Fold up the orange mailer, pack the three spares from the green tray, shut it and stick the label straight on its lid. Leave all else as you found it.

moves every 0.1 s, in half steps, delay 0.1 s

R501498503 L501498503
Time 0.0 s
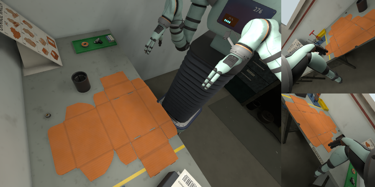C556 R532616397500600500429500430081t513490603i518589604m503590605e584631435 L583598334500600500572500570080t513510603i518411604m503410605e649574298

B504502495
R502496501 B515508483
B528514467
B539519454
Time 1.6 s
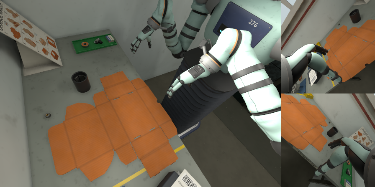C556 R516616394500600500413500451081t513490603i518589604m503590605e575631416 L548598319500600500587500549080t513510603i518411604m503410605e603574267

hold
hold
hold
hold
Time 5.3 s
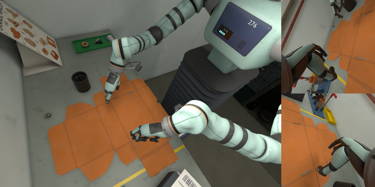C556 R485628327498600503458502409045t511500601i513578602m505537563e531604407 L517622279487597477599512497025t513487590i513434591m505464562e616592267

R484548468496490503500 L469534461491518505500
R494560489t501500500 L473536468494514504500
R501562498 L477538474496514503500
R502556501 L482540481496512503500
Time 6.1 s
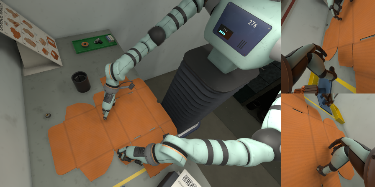C556 R481651318497600501465500406045t513500601i513579602m505537563e532599398 L505643265479594474595514474025t513487590i513434591m505464562e609593272

R503520504 L490538493499508502500
Rt500501500 L495522496
hold
hold
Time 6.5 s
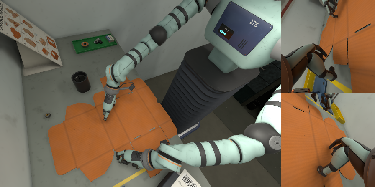C556 R481652318496600501465500406045t512500601i512579601m505537563e532598397 L504649263477594475594514469025t513487590i513434591m505464562e604595276

Ri501500501
Rt501501500i501500501
hold
Rt502501500i501500501 L497498501
L496498500
hold
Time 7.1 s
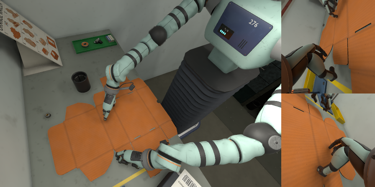C556 R481652318496600501466500406045t512500601i512579602m505537563e532598397 L503649263477594475594514469025t513487590i513434591m505464562e604595276

hold
Rt502501501i501500501
R503522504 L499508502
R503524504 L498518504501500498500
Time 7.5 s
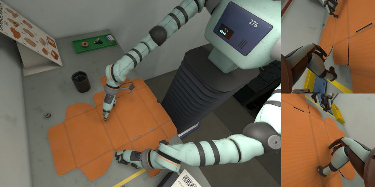C556 R481652318496600501466499406045t512500601i512578602m505537563e532598397 L503649263477594475594514469025t513487590i513434591m505464562e604595276

R502526505t502502500 L496522503
R502528505i502501501 L495520502
Rt503502500 L493512506
L491504509
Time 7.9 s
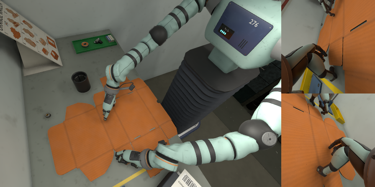C556 R481652318496600501465499406045t512499601i512578602m505537563e532597396 L503654264478594475594514469025t513487590i513434591m505464562e602596279

L490502511
Rt502502500 L490502511
Lt502499500
hold
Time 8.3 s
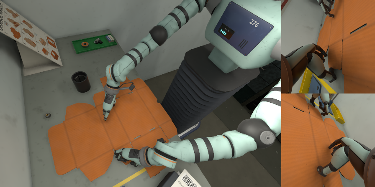C556 R481652318496600501465499406045t512500601i512578602m505537563e532598396 L502654266478594475594514469026t510488591i513434591m505464562e601596279

Rt502503500i502501500 L491502505t504498500
Lt505498499
R503528504t501504500 L493500506500500500500
Ri503500501 L493498506t506497499
Rt500504500 L493492506
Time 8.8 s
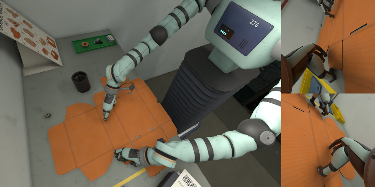C556 R481652318496600501465500406045t512500601i512579601m505537563e532598396 L502654266478594475594514469027t511488591i513434591m505464562e601596279

Rt500505500 L492486507t507496498
L491482509502500501500
Rt499506500 L491478509502500505500
L489472515504498511500t508495497
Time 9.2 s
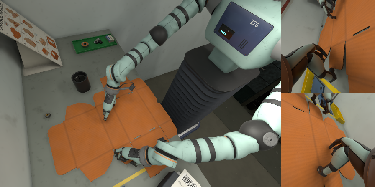C556 R481652318496600501465500406045t511500601i512579602m505537563e532598396 L502651266477594475594514468027t511488591i513434591m505464562e602595278

Rt499506500 L484466519507498514500
L482464525508500517500
Rt499506500 L478466532508500517500t508495497
Rt499506500i504499501 L473474538507498514500t509496498
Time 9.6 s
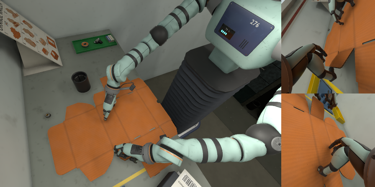C556 R481652318496600501465500406045t510501601i512580602m505537563e532598396 L501642269467592478592525469024t512486590i513434591m505464562e606595275

L467482542505498509500
Ri504497501 L463496547502500501500t508500500
L461506550497500492500t506503501
Ri503496501 L465520547494498484500t504505502
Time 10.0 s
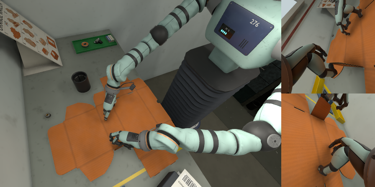C556 R481652318496600502465500406044t511502601i513581602m505537563e532597396 L495636278464591479591529469018t517480587i513434591m505464562e604596277

Rt498504500i502495501 L465524546494498480500t501506502
Rt498504500 L469524543493500477500t499504501
Ri501495501 L471528539493500477500t498503501
Ri501495501 L476530533492500479500t497502501
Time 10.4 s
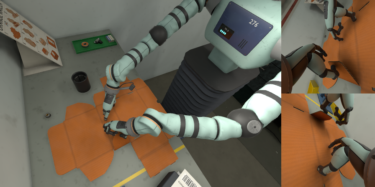C556 R481652318496600502465500406044t511501601i514580602m505537563e532597396 L489642288479594475594513469025t519487590i513434591m505464562e592594286

Rt498504499i501495501 L483528523493500481500t497501501
L490518511496500489500
Ri500495501 Lt498500500
Rt498504500
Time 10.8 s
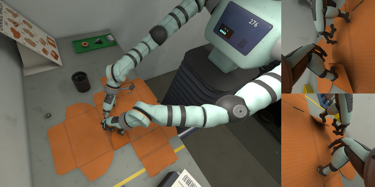C556 R481652318496600501465500406045t511501601i514580602m505537563e532597396 L487647293489595471595501468026t515488591i513434591m505464562e584590296

Ri500495501 L497500496
Lt500499500
Ri501494501
L495502497
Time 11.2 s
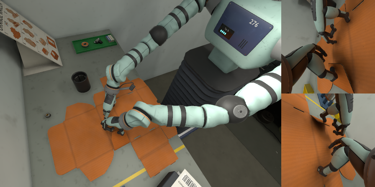C556 R481652318496600501465500406045t511500601i513579602m505537563e532597396 L487646293489595471595501468026t514488591i513434591m505464562e584590296

L495504496
Rt499505500
L496504498t501499499
Ri501494502
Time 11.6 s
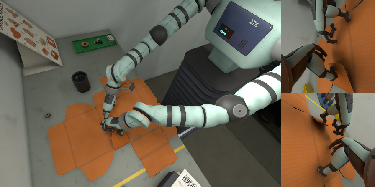C556 R481652318496600501465500406045t511500601i513579602m505537563e532597396 L486647292489595471595501468026t514487590i513434591m505464562e583590297

hold
hold
R507498514501500498500t501505497i500494495 L506484483502500505500t499505502i499495502
R512468526502502496500t502509490i500489489 L515466467504500511500t500512508i499489508
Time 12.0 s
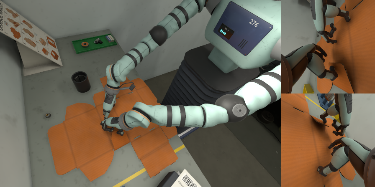C556 R481652318496600501465500406043t510502601i513579602m505537563e532598396 L486646292488595471595502468025t515487590i513434591m505464562e583590297

R522438537501504498500t502509490i500490490 L522460462505500513500t499518512i499488510
R538426555504508497500t501508497i500497500 L530458463505500513500t497515509e542502447
R547430570504512495500t502514498i502488497m500500498 L534460470504502511500t498504504e537496453
R545438578503516493500t501501498i500499498m500500499 L533464478506506505500t499497500
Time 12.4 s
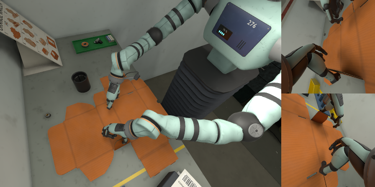C556 R487640327498600503461502408026t513513593i513567595m505537562e532606409 L490639283480594474594512469049t513504602i512421601m505464562e593592284

R534450578503522493500t500497497i500503496m500500501 L534468489506512496500
R523462575505530494500t499496498i499504499m500500501 L536474504505520489500
R512472569506538492500i500501500 L540484519507526486500
R503478565506544492500 L543492531508528482500
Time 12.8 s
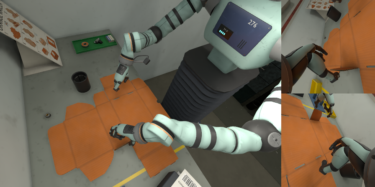C556 R493630344503600504444505417025t513514590i513566591m505536562e534612422 L498632282480596480590510458045t513500601i512421602m505464562e599590276

R497482563505548494500 L540502541508528482500
R493486563504552495500t501499500 L535510547509524486500
R490486559505552494500 L530520549509522486500
R488486558505552494500 L525526549506520487500
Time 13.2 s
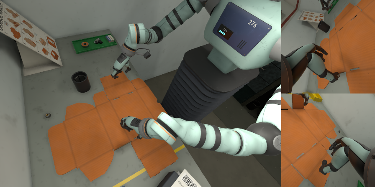C556 R493627356509599504421510440025t513514590i513565592m505536562e537615427 L505633290487598488583504444045t513500601i512421602m505464562e602590274

R487490556504552495500 L522532543504516491500
R488496554504550495500 L519536535505512494500
R486504549504548495500 L515542525
R485516542504546495500e509506495 L508544515501504498500
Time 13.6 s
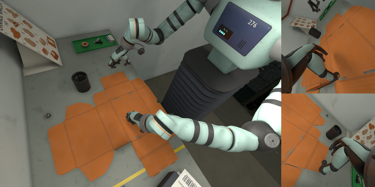C556 R489626369516599501404516478025t514513590i513565592m505537562e540617427 L510642300494600494575500434045t513500601i512421602m505464562e601593277

R485532533504542497500 L505538509
R481546526503538499500 L505530504
R482556520501536498500 L503524504
R483560518501536498500 L502518501
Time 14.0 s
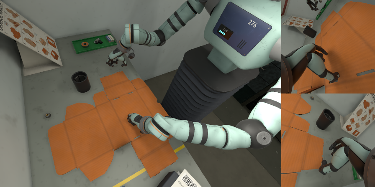C556 R485635375519598498402519510025t514513590i513565592m505536562e542619427 L511651302494600494574500433045t513500601i512421602m505464562e601597280

R481562518501534498500 L503518499
R482560514501530498500 L504524500
R489538506500520500500
Li502500501
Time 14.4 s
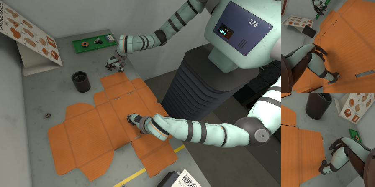C556 R482648379520598493408521533025t514513590i513565592m505537562e543620427 L511652302494600493574500433045t512500601i511421601m505464562e601598281

R496500498
L504524497t501499500
hold
hold
R499496497 Lt501499501i502501502
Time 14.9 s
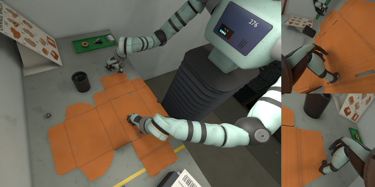C556 R481649379519598493408520534025t514513590i513565592m505536562e543620427 L511652302494600494574500433045t512500601i512421601m505464562e600598281

R497496496 Li503501502
hold
hold
Lt501499500
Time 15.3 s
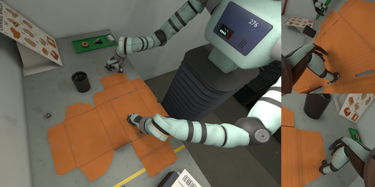C556 R481649378519598493408520534025t514513590i513565592m505536562e543620427 L511652302494600494574501433045t513500601i512421602m505464562e601598281

hold
R498504499
R498514499e496498509 Lt501498500
R499522497
R498524499499500497500 Lt500498500i503502500
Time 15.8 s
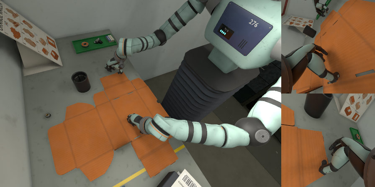C556 R481651378519598493408520534025t514513590i513565592m505536562e543620427 L511652302493600494574501433045t513500601i512421602m505464562e601598281

R500518496
R504506491
R506500487
R507500486
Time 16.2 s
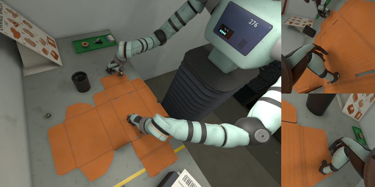C556 R481654377520598492408521534025t514513590i513565591m505536562e543620428 L511652302494600494574500433045t513500601i513421601m505464562e601598281

R506500487 Lt500497500
hold
Ri501496500 Lt500496500i503503502
R500502491 Lt499496500
R500500491497498496500i501495500 Lt499495500
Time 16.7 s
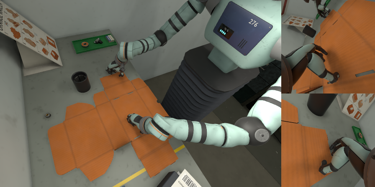C556 R482654377519598493409521535027t514513590i513569592m505536562e544620427 L511652302494600493574500433045t513500600i512421601m505464562e601598281

R500496491490498493500i501494499 Lt498495500
R500494491485498491500 L502524501t498495500
R500490491486498491500i501492499 Li503504501
R500488491489498495500 Lt497494500
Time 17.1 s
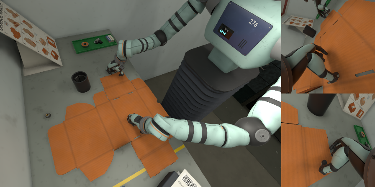C556 R482653376522597488409525534027t514513590i513569592m505536562e544620427 L511652302493600494574501433045t512500601i512421602m505464562e601598281

R501488489491498496500i502491498
R501486489i502490498
R503484488i502489498
R505480485i502489498
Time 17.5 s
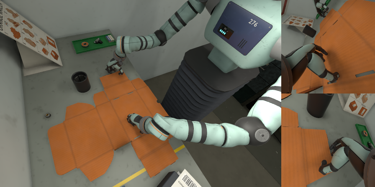C556 R482650376526595481410531532027t514513590i513569592m505536562e544620427 L511652302494600493575500433045t512500601i512421602m505464562e601598281

R507472481498496499500 Lt497493500
R509468476502496501500i502488497e495496482
R512468470509498504500i502488497e497494474
R517470464513498506500e501496465
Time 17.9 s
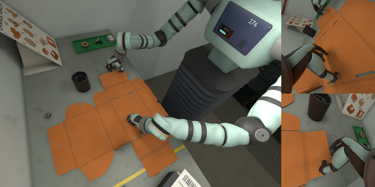C556 R483645375525595482410530532027t514513590i513568591m505536562e543620425 L511652302494600493575500433044t512499601i512421602m505464562e601598281

R521474459514496507500i502489498e502494463
R524482454514496504500i501491500e497492468
R526486448506498501500i501494501e500492467 Lt498495499i504504501
R520482461i500501502e506496468 Lt497495499
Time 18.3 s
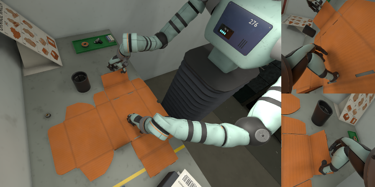C556 R487638368520598492408521534022t514513590i515558588m505536562e543618417 L511652302494600493575500433044t512499602i512421602m505464562e600598281

R508470484i499507502 Lt497496499
R507470512499488502500i498508502 Li503506502
R524474542499470506500i499506501 Lt497497500
R541484545500456509500 Lt497497500i503507502
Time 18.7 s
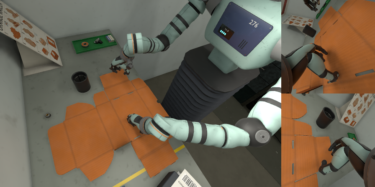C556 R491633364519598493407520530024t514513590i514562591m505536562e544618413 L511652302494600494575500433044t513498601i513420602m505464562e600598281

R552496522502450510500 Lt497497500
R555504499501450512500 Lt497497500
R558508485499450511500 Lt497497500i503506501
R559510477498448510500 Lt497497500
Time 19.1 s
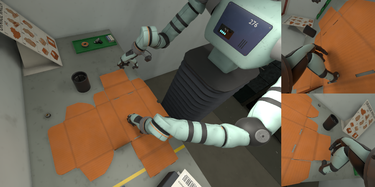C556 R501631370511599499401511496025t514513590i513565591m505536562e548623428 L511652302494600494575501433044t512499601i513421602m505464562e601598281

R558510476498448510500
R554510474496448509500
R552512469494448508500 Lt497497500
R547514465491450509500 Li502506500
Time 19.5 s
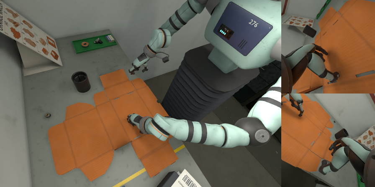C556 R514633365502600500409502458025t514513590i513565591m505536562e547623440 L511652302494600494575501433044t512499601i513421602m505464562e601598281

R544514463491450509500
R541516464489450508500 Lt497497500
R540516461488448507500
R537522462488450507500
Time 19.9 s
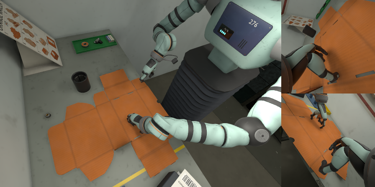C556 R523636358495600495429493430025t514513590i513565591m505536562e545620447 L511652302494600493574500433044t512500601i513422602m505464562e600598281

R537530464490454507500
R533542467494458504500 Lt498497500
R529554467496460500500 Li503505501
R520546476498470499500
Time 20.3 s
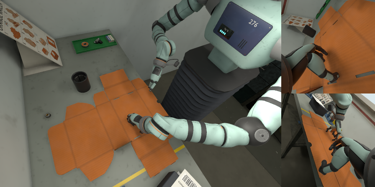C556 R532642350493599486458484410025t514513590i513565591m505536562e543618450 L511652302494600493574500433044t512500601i513422601m505464562e600598281

R508522488
hold
Li503505502
hold
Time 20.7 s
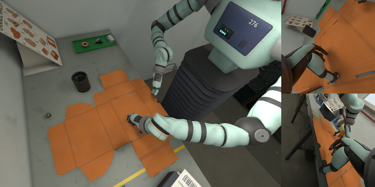C556 R536649347495599484474483405025t514513590i513565591m505536562e542617449 L511652302494600493574500433044t512500601i513422602m505464562e600598281

hold
hold
R496502498 Lt498498500
hold
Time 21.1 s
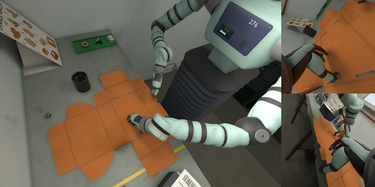C556 R536649346495599483474483405025t514513590i513565591m505536562e542617449 L511652302494600494574501433044t512500601i513422602m505464562e601598281

hold
Li503504501
hold
R499500497
R499508497
R497516496
R497520496 L504528500
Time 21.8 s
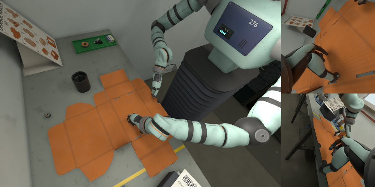C556 R536650346495599483474483405025t514513590i513565591m505536562e542618449 L511652302494600494574501433044t512500601i513422602m505464562e601598281

R495520496 Li502503500
R493512492
R488504488
R485500484 Lt498497500
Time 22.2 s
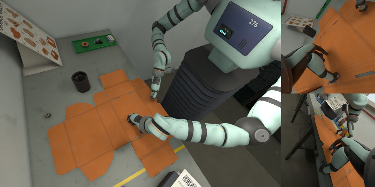C556 R535654345495599483474483405025t514513590i513565591m505536562e543618448 L511652302494600493574500433044t512500601i512422602m505464562e600598281

R487498485 Li503503501
R492498489t499501500
Lt499497500
R494502495498500499500t497503500 Li503503502
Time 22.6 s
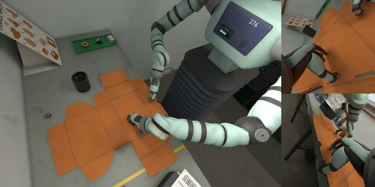C556 R534654343495599484474483405027t516511591i513565591m505536562e542618446 L511652302494600493574500433044t511500601i512422601m505464562e600598282

Rt497503499
R494500495498500504500t497504499 Li504503502
R494498495496500509500
R494498495495500511500t496505499
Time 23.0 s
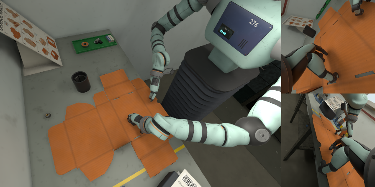C556 R534654343494598482474482405027t516511591i513565591m505536562e542618446 L511652302493600493574501433044t511499601i512422602m505464562e601598281

R494496495494500508500t495505498
R494496495494498508500t495506498
R494496495496498509500t495506498 Li504503501
R493494492497500507500
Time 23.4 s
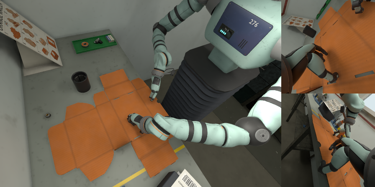C556 R534653343488597478476476406027t516511591i513565591m505536562e545620448 L511652302493600494574501433044t511499601i512421602m505464562e601598281

R493492492496500505500t494506498 Lt499497500
Rt494506497
R491494491499500502500t494507497
R491492491
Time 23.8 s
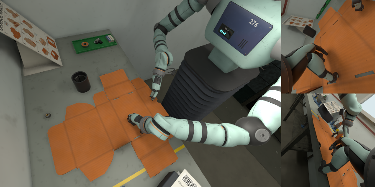C556 R534652343484596476477473407026t515512591i513565591m505536562e546620449 L511652302493600493575501433044t511499601i512421602m505464562e601598281

R491492491
R489490490t495506497
R487484490496498500500
R484476488491498500500
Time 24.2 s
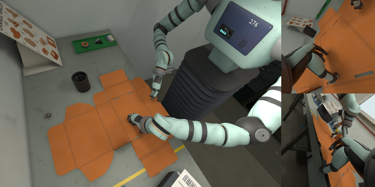C556 R534651343483596476476472407025t514513591i513565591m505536562e546620448 L511652302493600493575501433044t510499601i512421602m505464562e601598281

R482470487487498499500t495506497e484486506 Li505503501
R478464485486498498500t496505497
R471462482486498496500
R461468475491498491500t497504498
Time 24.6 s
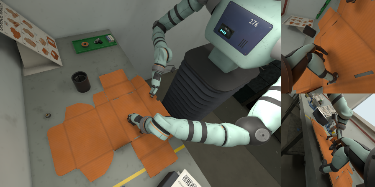C556 R531644342484593468477465409024t514514590i513565591m505536562e543618450 L511652302493600493575501433044t510499601i513421602m505464562e601598282

R454476472499498488500t499503498
R448486469509498491500t499501499 Li504504501
R446496468517500492500t500499500
R448502469526500492500
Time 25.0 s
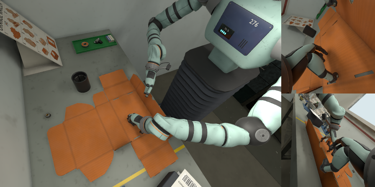C556 R523638337491594467476465409021t513517588i513565591m505536562e535612446 L511652302493600493575501433044t510499601i513421602m505464562e601598282

R450508470528500491500t501498501 Li503504501
R452516471526500492500
R455522474523500493500t500498501
R464526479520500496500
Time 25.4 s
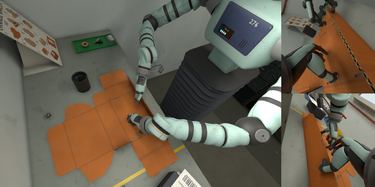C556 R514640331497599485474485405023t516515589i513565591m505537562e525603433 L511652302494600493575500433044t511499601i514421602m505464562e601598281

R472526485515500496500t499498501 Li502504501
R482522492510500498500
R490518498507500499500
R492520498 Li502505502
